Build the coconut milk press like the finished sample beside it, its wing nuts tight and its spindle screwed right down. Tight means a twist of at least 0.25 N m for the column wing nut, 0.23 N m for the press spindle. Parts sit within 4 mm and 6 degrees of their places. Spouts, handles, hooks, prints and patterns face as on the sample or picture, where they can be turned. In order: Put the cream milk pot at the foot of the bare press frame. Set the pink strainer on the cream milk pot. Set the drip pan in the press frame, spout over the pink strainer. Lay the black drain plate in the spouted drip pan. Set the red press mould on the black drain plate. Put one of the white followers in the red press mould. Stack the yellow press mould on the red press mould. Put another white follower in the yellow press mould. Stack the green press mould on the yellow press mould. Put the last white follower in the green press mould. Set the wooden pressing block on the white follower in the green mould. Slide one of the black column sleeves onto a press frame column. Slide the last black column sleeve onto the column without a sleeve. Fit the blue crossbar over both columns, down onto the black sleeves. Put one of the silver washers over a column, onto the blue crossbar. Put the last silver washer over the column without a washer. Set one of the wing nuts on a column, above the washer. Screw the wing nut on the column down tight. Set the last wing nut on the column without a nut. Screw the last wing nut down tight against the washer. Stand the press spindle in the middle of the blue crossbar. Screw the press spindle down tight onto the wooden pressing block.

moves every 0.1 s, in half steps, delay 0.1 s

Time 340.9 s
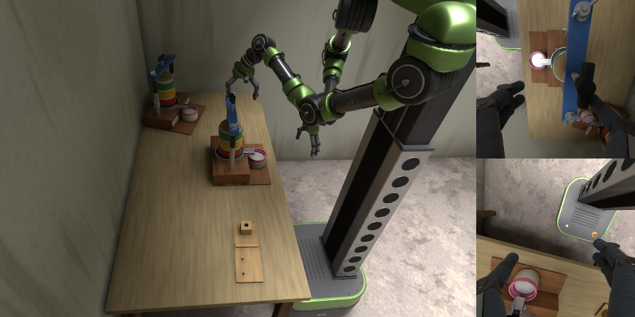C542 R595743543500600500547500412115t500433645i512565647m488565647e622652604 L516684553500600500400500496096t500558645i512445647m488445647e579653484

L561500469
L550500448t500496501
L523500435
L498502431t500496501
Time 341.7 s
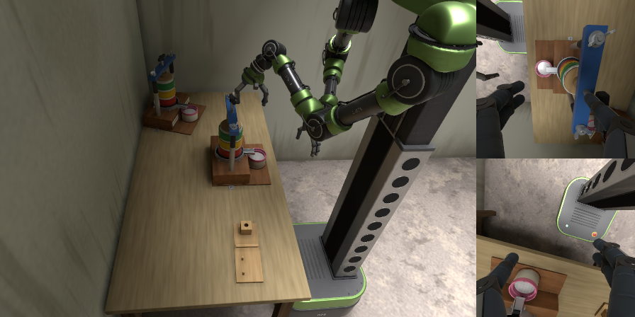C542 R595742543500600500547500412115t500433645i512565647m488565647e622652604 L523685541500600501400500497091t500553646i512445647m488445647e585663475

L444500528t500504499
L458500548t500505499
L480500560t500505499
L506500566
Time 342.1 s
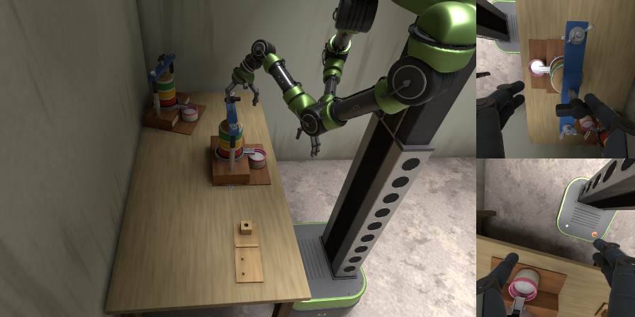C542 R595743543500600500547500412115t500433645i512565647m488565647e622652604 L513686543501600500400501496092t500554646i512445647m488445647e579658478

L533500557500502502500t500503499
L554500543
L566500519
L570500494t500498501
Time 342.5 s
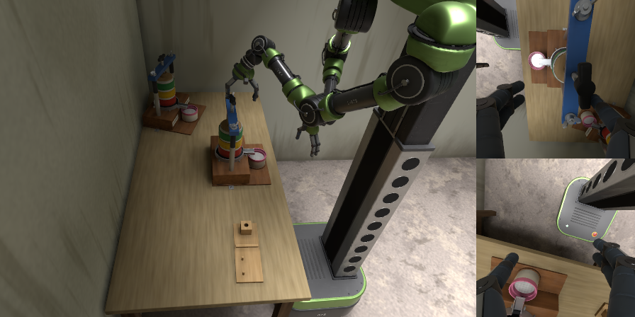C542 R595743543500600500547500412115t500433645i512565647m488565647e621652604 L516686553500600500400500496098t500560644i512445647m488445647e579653484

L561500467t500496501
L547500447t500495502
L523502435t500494502
L500502431t500494501
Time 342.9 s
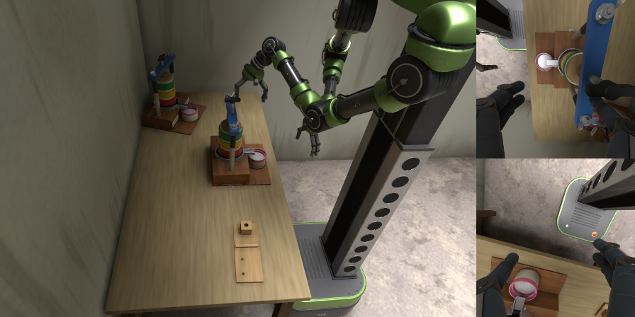C542 R595743543500600500547500412115t500433645i512565647m488565647e621652604 L525686551500600500400500497098t500560645i512445647m488445647e585659481

L473502438
L451500454
L437500477t500501500
L433500502t500502500
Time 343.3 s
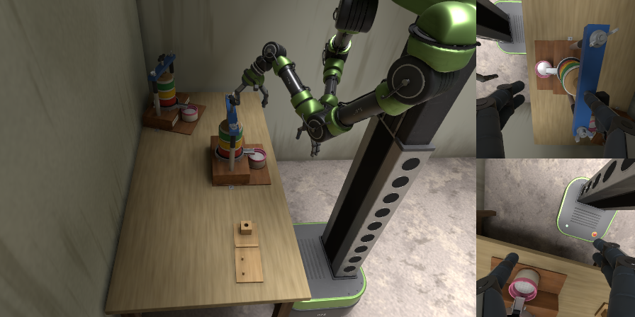C542 R595742543500600500547500412115t500433645i512565647m488565647e622652604 L523687541500600500400500497091t500553646i512445647m488445647e585663475

L442502529t500504499
L458502548t500505499
L482500560t500506499
L508500566
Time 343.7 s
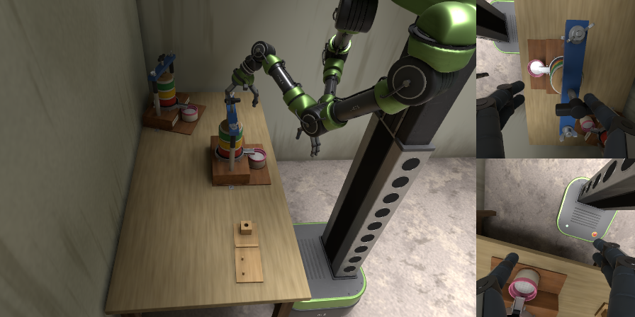C542 R595743543500600500547500412115t500433645i512565647m488565647e622652604 L513687544500600500400500497092t500554646i512445647m488445647e579658478

L533500557t500504500
L553500543
L566500519t500499500
L570500494
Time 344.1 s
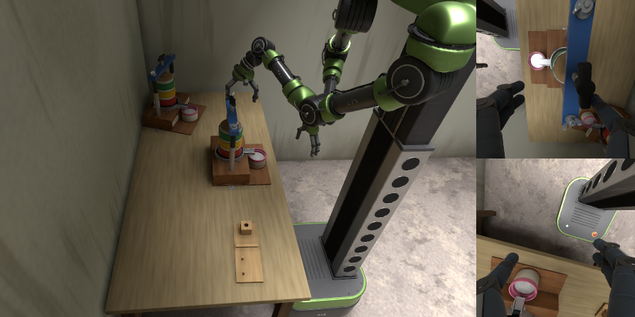C542 R595743543500600500547500412115t500433645i512565647m488565647e621652604 L516687553500600500400500496099t500561645i512445647m488445647e579654484

L563500466t500496500
L547500447t500495501
L523502435t500494501
L502502433t500495501
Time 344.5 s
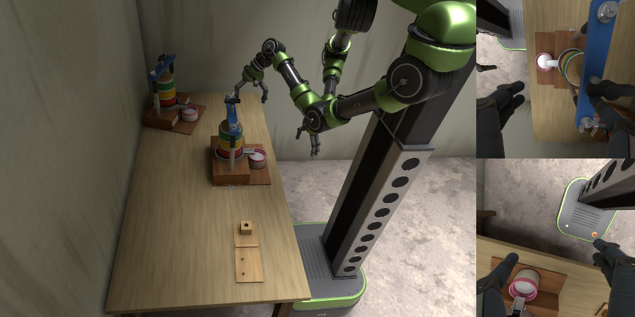C542 R595743543500600500547500412115t500433645i512565647m488565647e621652604 L525688551500600500400500497098t500560645i512445647m488445647e585659480

L493502448t500496500
L492500469t500499500
hold
Lt500502500
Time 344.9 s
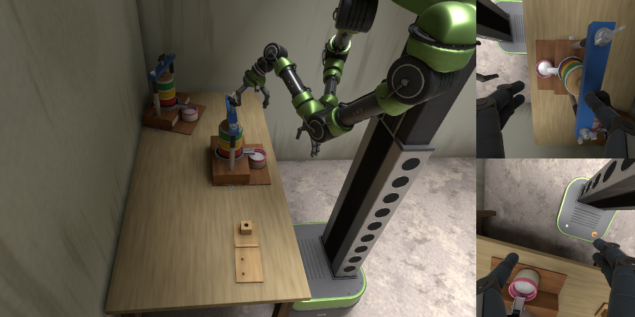C542 R595742543500600500547500412115t500433645i512565647m488565647e622652604 L525688542500600500400500497091t500553646i512445647m488445647e586664475

L502498498t500503500
hold
L490498492t500504500
L471500483
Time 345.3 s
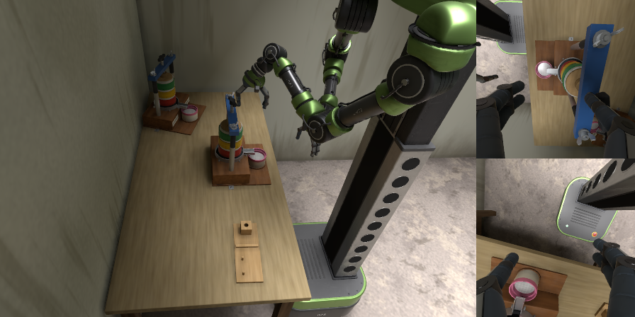C542 R595743543500600500547500412115t500433645i512565647m488565647e622652604 L525688542500600500400500497092t500554646i512445647m488445647e586664475

L450500483t500504499
L438500495
L440500515t500504499
L448500538
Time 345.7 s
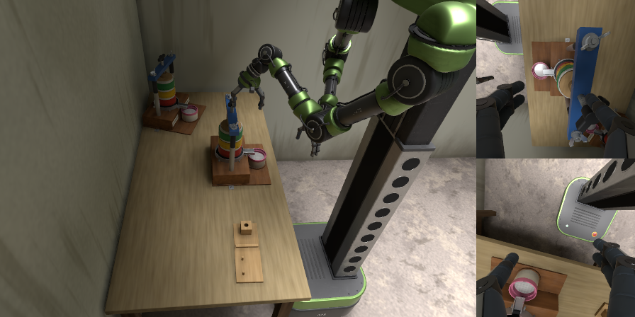C542 R595742543500600500547500412115t500433645i512565647m488565647e622652604 L519688540500600500400500497093t500555646i512445647m488445647e583663474

L469500552t500504499
L491500563
L517500562
L540500554t500501500
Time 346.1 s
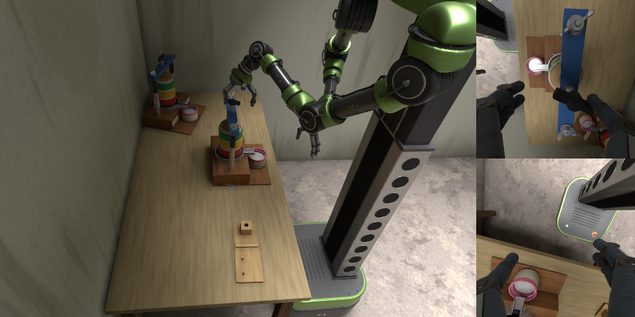C542 R595743543500600500547500412115t500433645i512565647m488565647e622652604 L512689547500600500400500496096t500558645i512445647m488445647e579656480

L557500534
L567502510t500498501
L567502486t500497501
L560502463t500495501
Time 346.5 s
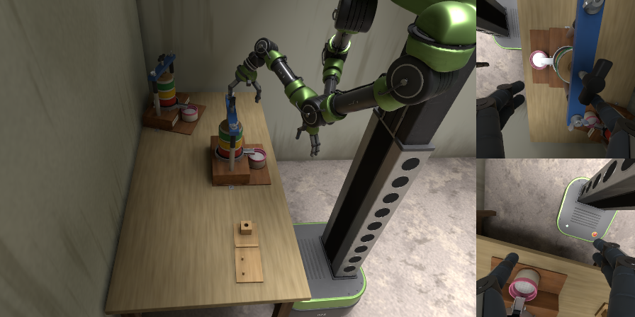C542 R595743543500600500547500412115t500433645i512565647m488565647e621652604 L519689554500600500400500497100t500562645i512445647m488445647e581655484

L543500446t500494501
L519500434t500493501
L492500432
L467502441t500497501
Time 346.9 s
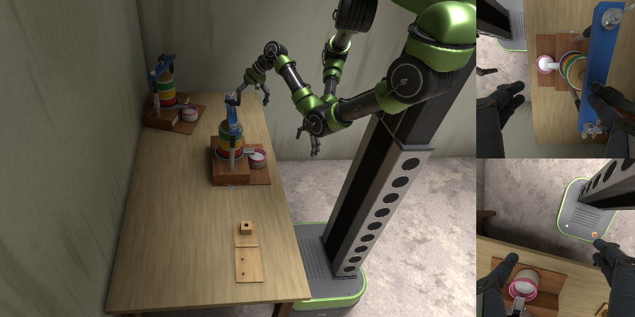C542 R595743543500600500547500412115t500433645i512565647m488565647e622652604 L526689548500600500400500497095t500557645i512445647m488445647e586662478

L450502458
L437502479t500501500
L438502505t500503500
L444500528t500504499
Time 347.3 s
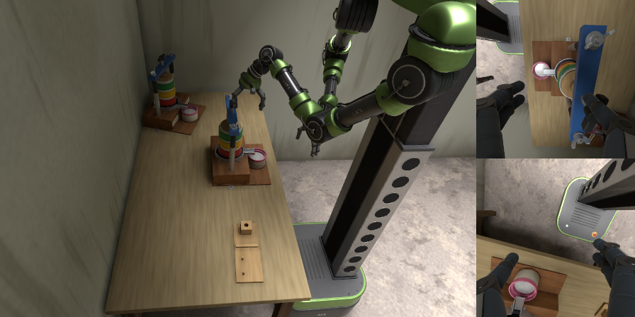C542 R595742543500600500547500412115t500433645i512565647m488565647e622652604 L520690540500600500400500497090t500552646i512445647m488445647e584663474

L460500548t500505499
L481500562t500505499
L507500564t500505499
L533500559t500504499
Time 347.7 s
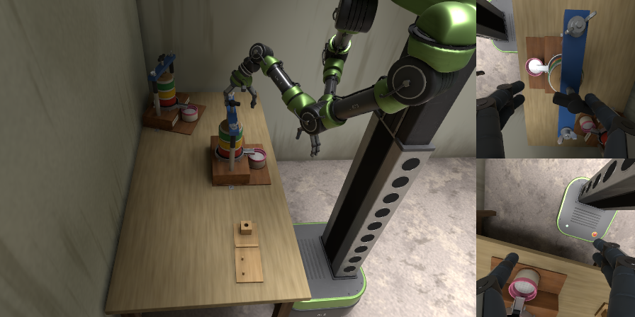C542 R595743543500600500547500412115t500433645i512565647m488565647e622652604 L512690546500600500400500496093t500555646i512445647m488445647e579657479

L552500541
L567500521
L568500494t500498501
L563500468t500496501
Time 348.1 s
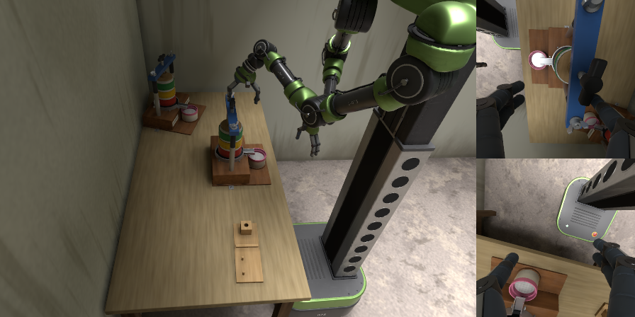C542 R595743543500600500547500412115t500433645i512565647m488565647e621652604 L518690554500600500400500496099t500561644i512445647m488445647e581655483

L546500449t500494501
L527502436
L502502433t500494501
L476502437
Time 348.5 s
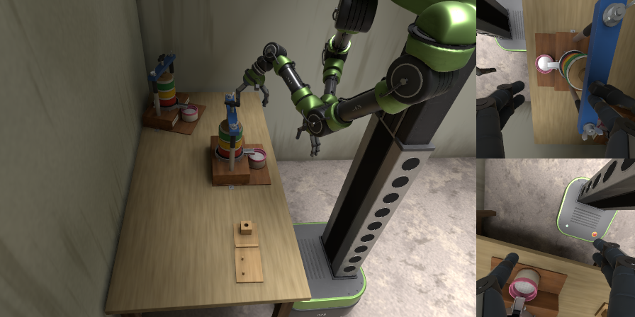C542 R595743543500600500547500412115t500433645i512565647m488565647e622652604 L526691549500600500400500497096t500558645i512445647m488445647e586662478

L455502451
L440500472
L436502497t500502500
L441500521t500504500
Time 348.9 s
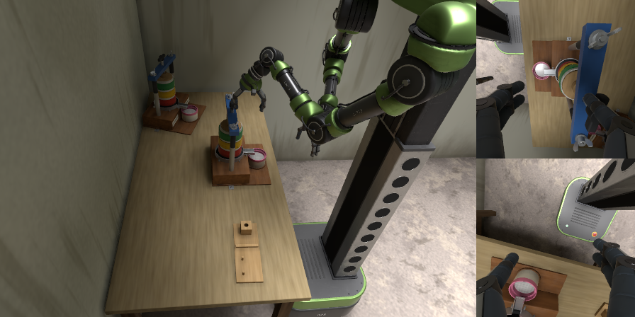C542 R595742543500600500547500412115t500433645i512565647m488565647e622652604 L521691540500600500400500497090t500552646i512445647m488445647e585664473

L455500543t500505499
L474500558t500505499
L499500563t500505499
L523500561
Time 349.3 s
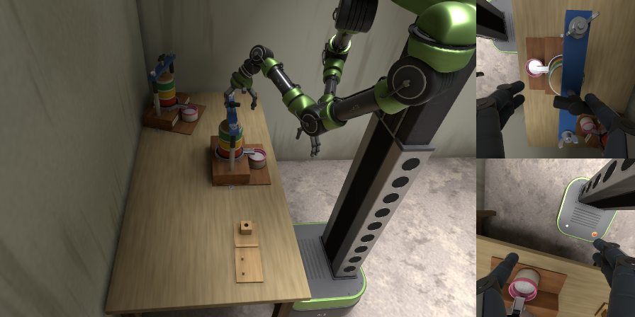C542 R595743543500600500547500412115t500433645i512565647m488565647e622652604 L513692545500600500400500496093t500555646i512445647m488445647e579658478

L533498547
L530498529
Lt500496501
Lt500492501
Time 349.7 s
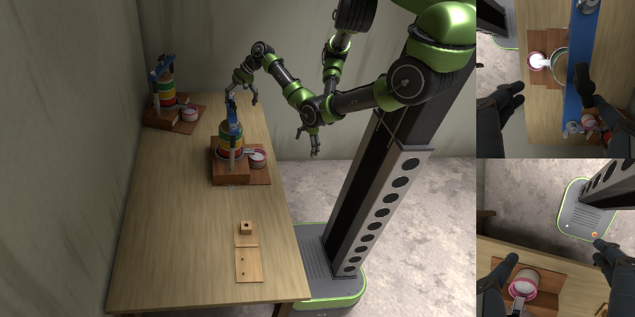C542 R595743543500600500547500412115t500433645i512565647m488565647e621652604 L515692553500600500400500495102t500564644i512445647m488445647e580654483

Lt500490502
Lt500488502
Lt500486502
Lt500485502
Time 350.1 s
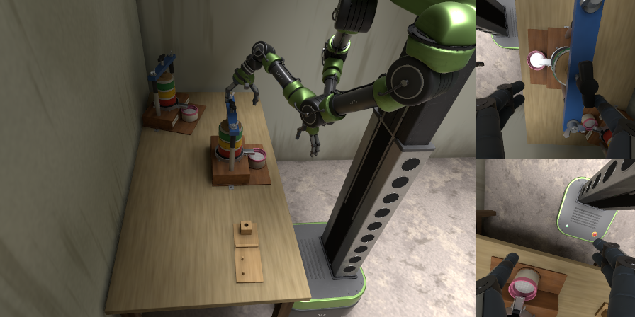C542 R595743543500600500547500412115t500433645i512565647m488565647e621652604 L515692553500600500400500495103t500565644i512445647m488445647e580654484

Lt500484502
Lt500483502
Lt500482502
L520496509t500481502
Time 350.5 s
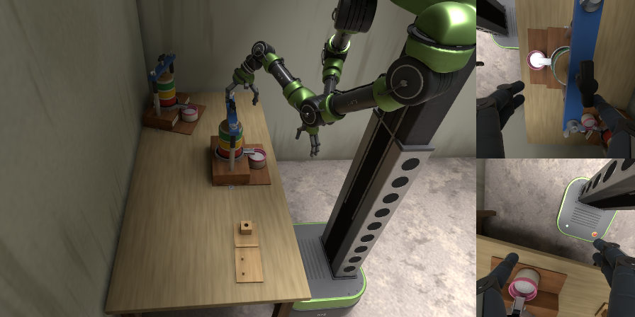C542 R595743543500600500547500412115t500433645i512565647m488565647e621652604 L515692553500600500400500495101t500563644i512445647m488445647e580654484

L526496510t500481502
L528498509t500480502
L526498508
Lt500478502
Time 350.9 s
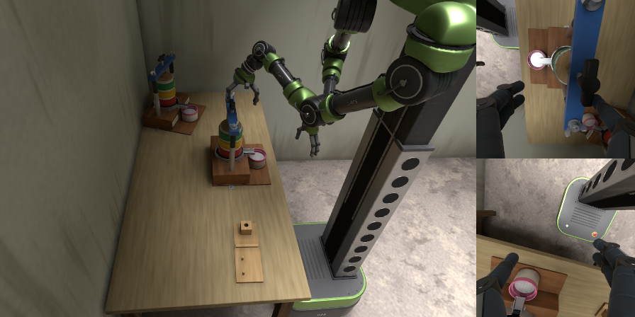C542 R594743543500600500547500412115t500433645i512565647m488565647e621652604 L516692554500600500400500495100t500562644i512445647m488445647e580654484

Lt500477502
Lt500475502
Lt500474502
L519498505t500473502
L511498504t500472502
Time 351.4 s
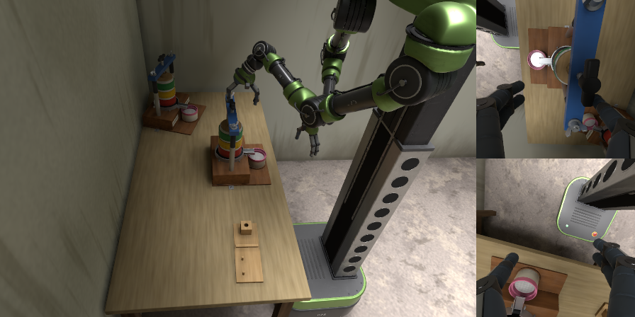C542 R594743543500600500547500412115t500433645i512565647m488565647e621652605 L516692554500600500400500495100t500562644i512445647m488445647e581654484

L502498500t500471502
L495498497t500471501
L497490494t500472501
L501472496t500475500
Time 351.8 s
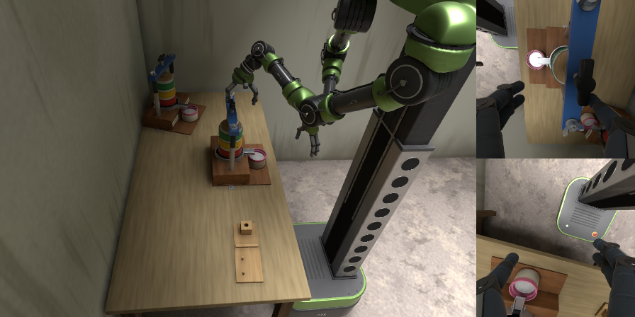C542 R595743543500600500547500412115t500433645i512565647m488565647e621652605 L514692553500600500400500495093t500555646i512445647m488445647e580654484

L512446500
L528412509500500500500t500480499
L553396523500498502500t500482499
L582416540500494502500t500501500
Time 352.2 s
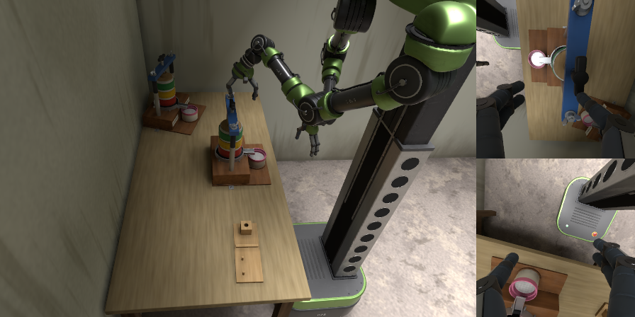C542 R594743543500600500547500412115t500433645i512565647m488565647e621652605 L515683554500600500400500496075t500537646i512445647m488445647e579652485

L602446557500492500500t500518500
L614464567500490498500t500520500
L611474565500490498500t500514499
L597478554500490498500t500507499
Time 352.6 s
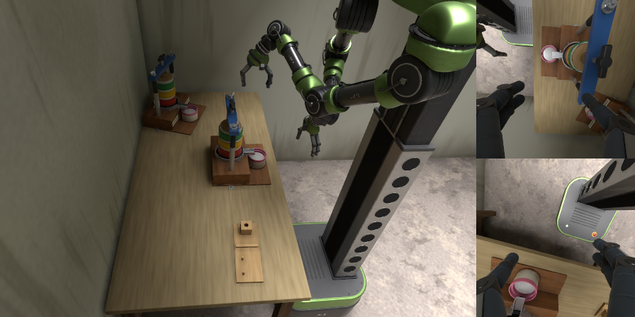C542 R595743543500600500547500412115t500433645i512565647m488565647e622652604 L531674563500600500400500492090t500552646i512445647m488445647e584649491

L574484537
L544490520500496500500
hold
hold
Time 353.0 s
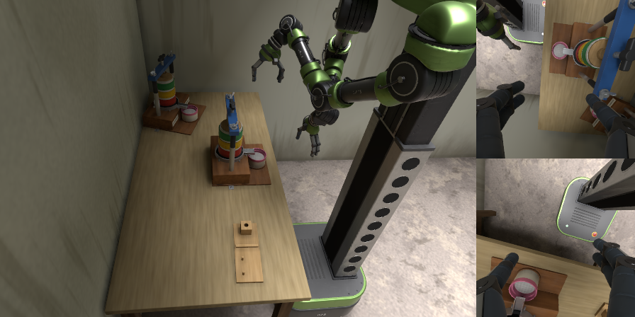C542 R595743543500600500547500412115t500433645i512565647m488565647e622652604 L542672570500600500401500488094t500556646i512445647m488445647e589646496

hold
hold
hold
hold
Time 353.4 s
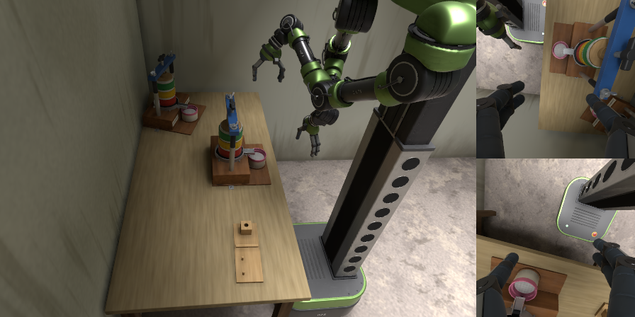C542 R595743543500600500547500412115t500433645i512565647m488565647e621652604 L542672570500600500401500488094t500556646i512445647m488445647e589646496

hold
hold
hold
hold
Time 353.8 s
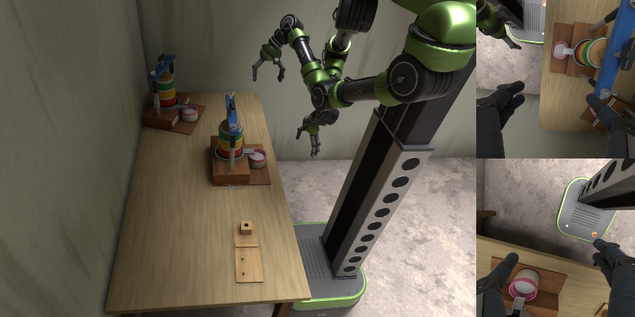C542 R595743543500600500547500412115t500433645i512565647m488565647e622652604 L542672570500600500401500488094t500556646i512445647m488445647e589646496

hold
hold
hold
hold
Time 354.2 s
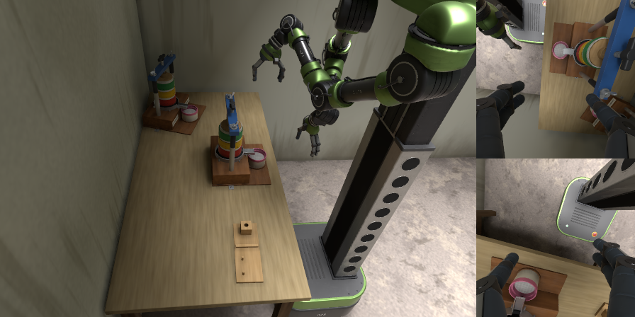C542 R595743543500600500547500412115t500433645i512565647m488565647e622652604 L542672570500600500401500488094t500556646i512445647m488445647e589646496

done
